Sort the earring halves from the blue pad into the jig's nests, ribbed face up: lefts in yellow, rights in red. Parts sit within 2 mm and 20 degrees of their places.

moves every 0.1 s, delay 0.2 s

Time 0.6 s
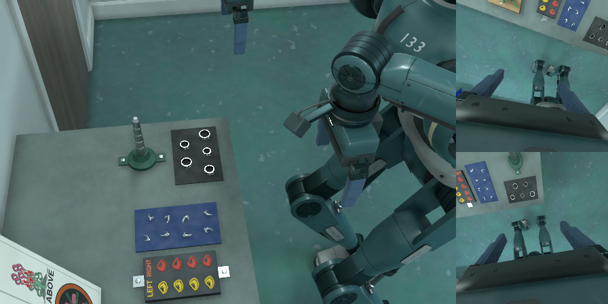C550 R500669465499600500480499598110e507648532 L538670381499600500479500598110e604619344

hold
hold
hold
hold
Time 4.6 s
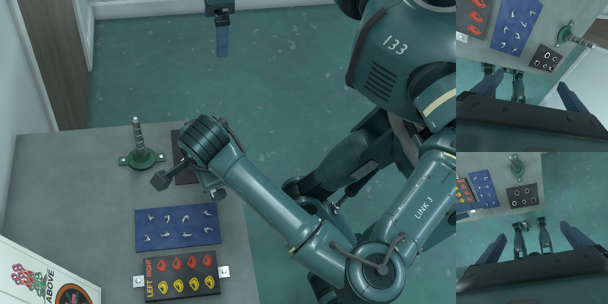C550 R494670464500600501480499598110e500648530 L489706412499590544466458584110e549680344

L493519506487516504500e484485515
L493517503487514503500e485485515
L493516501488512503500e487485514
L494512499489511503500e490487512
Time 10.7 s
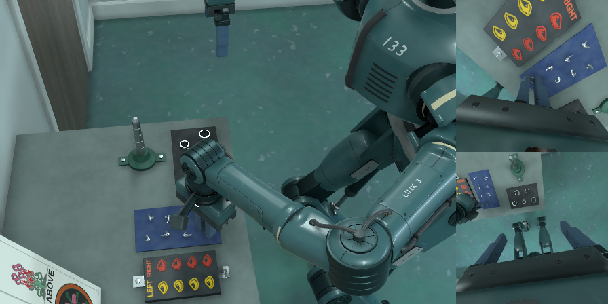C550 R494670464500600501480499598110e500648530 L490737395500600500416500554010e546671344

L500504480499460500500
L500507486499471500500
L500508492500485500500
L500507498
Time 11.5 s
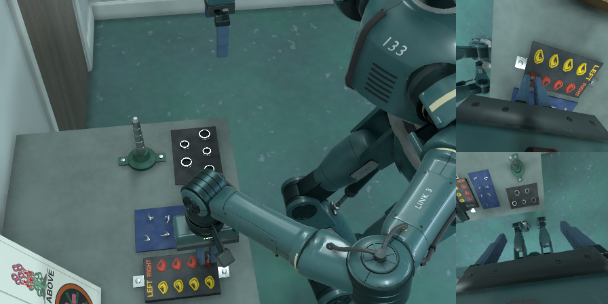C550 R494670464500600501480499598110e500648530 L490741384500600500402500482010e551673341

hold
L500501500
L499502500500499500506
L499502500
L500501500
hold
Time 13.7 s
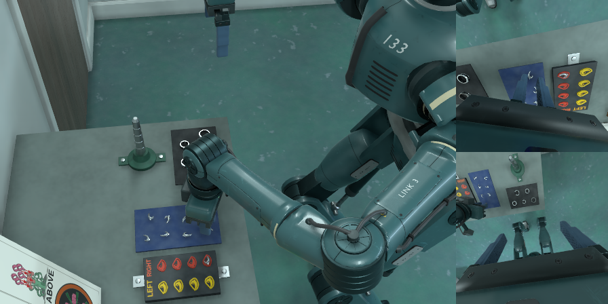C550 R494670464500600501480499598110e500648531 L489739401500600500477499403019e543673348

hold
hold
hold
L500505499500502499500
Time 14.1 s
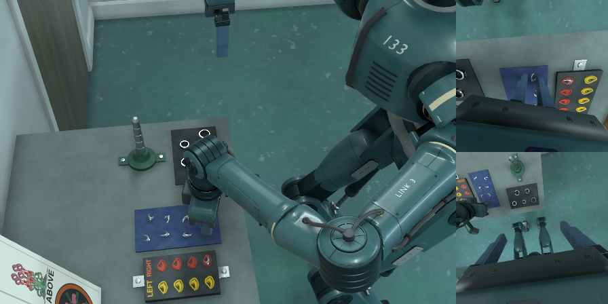C550 R494670464500600501480499598110e500648531 L490741402500600499483499401019e542674349

L500508499500503499500
L500507500500502500500
L499504500
L500502500
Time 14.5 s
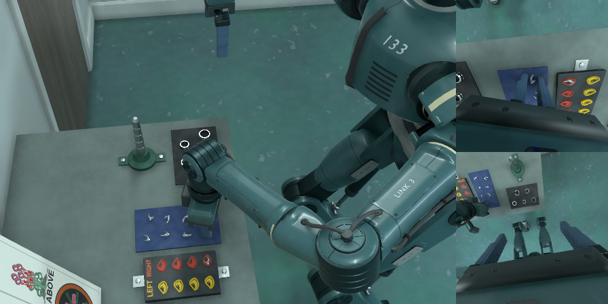C550 R494670464500600501480499598110e500648531 L490743402501600500481500402019e542675349

hold
hold
L500501500500500500497
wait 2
L500501500500500500497
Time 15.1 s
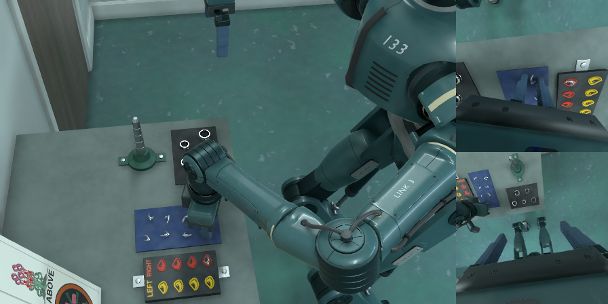C550 R494670464500600501480499598110e500648531 L489744402500600499480499402019e542675349

hold
L500501501500501500497
hold
L500501501500500499497
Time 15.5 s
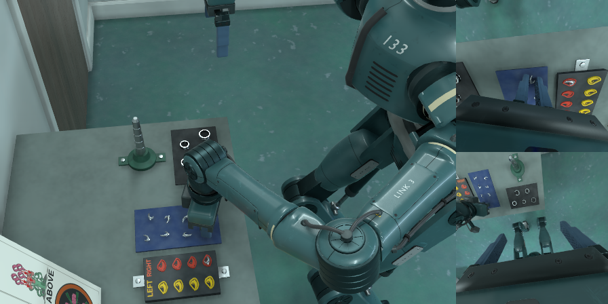C550 R494670464500600501480499598110e500648531 L489744402500600499480499402011e542675349

hold
L500501500
hold
hold
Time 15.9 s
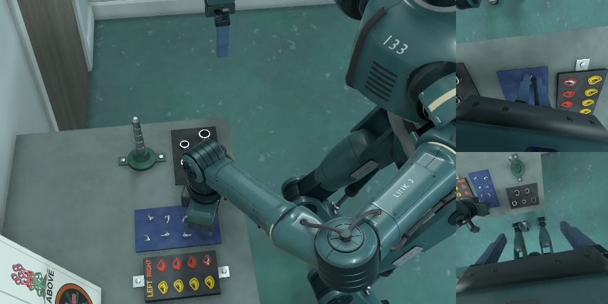C550 R494670464500600501480499598110e500648531 L489744402501600499480499402011e541675350

L500494500
L500488499500501500500
L500485493500509501500
L501487485500519500500
L501492476501529500500
L501497470501538500500
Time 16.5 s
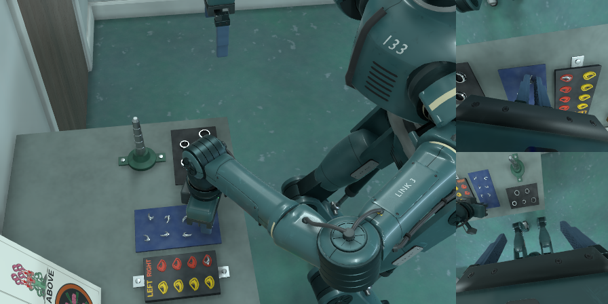C550 R494670464500600501480499598110e500648531 L489740401500600499474499403011e542673348

L502500467500542500500
L501501467500542500500
L501500467500542500500
L501501468500541500500e515495489
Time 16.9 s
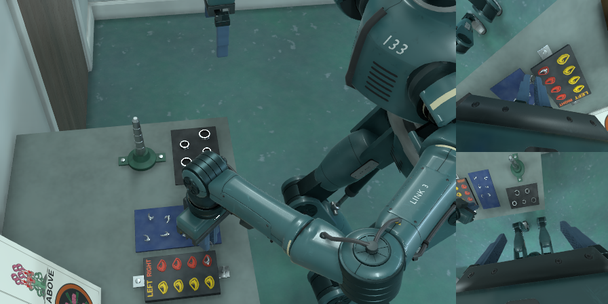C550 R494670464500600501480499598110e500648531 L490738387500600499424500435011e551672341

L501504474500533500500
L501507481500524500500
L501508490500513500500
L500507496
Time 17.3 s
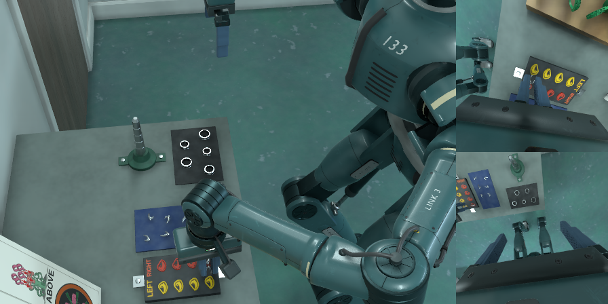C550 R494670464500600501480499598110e500648531 L491739375500600499402500480011e555671338

L500504500
hold
hold
hold
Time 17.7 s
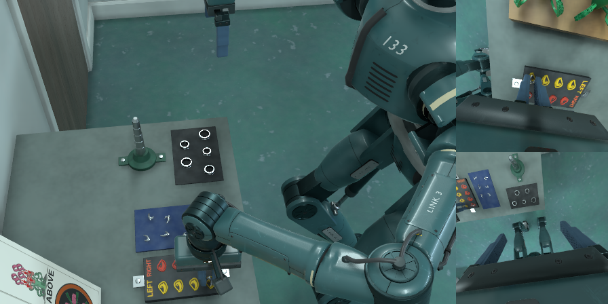C550 R494670464500600501480499598110e500648531 L491741372501600500400500492011e556672337

L500501500499501501500
L500502500499501501505
hold
hold
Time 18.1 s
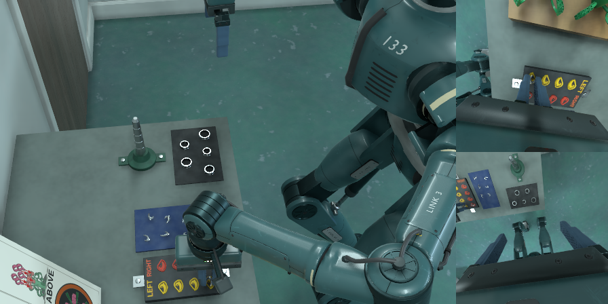C550 R494670464500600501480499598110e500648530 L491742372500600499400499493011e556672337

hold
hold
hold
L500495500
L499491502500502500504
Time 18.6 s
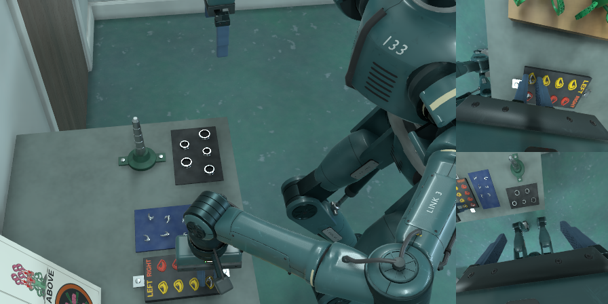C550 R494670464500600501480499598110e500648530 L491742372500600499400500493016e556672337

L494490507500511500500
L489493513500522500500
L482496521500535500500
L477499527500545500500
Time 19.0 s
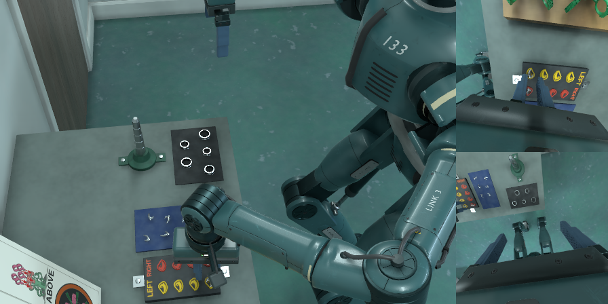C550 R494670464500600501480499598110e500648530 L489739375499600499400500504020e555671338

L475500530500549500500
L475500530500550500500
L475500530500551500500e473497528
L476501528500549500500e476498528
